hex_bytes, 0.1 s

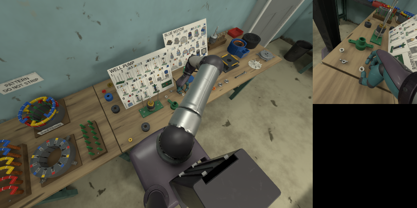R 204 808 561, 19 93 -31, -85 0 -52, 14, tips 17 26 106, 17 68 107, 7 43 74, -10 40 66, -21 39 59. Base. Head -31 60. Camera 834, 0 87 50, 100 0 0

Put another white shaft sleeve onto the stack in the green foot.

80780183A8317FB76BD91800800800800800800800800800800800800800800800800800800800800
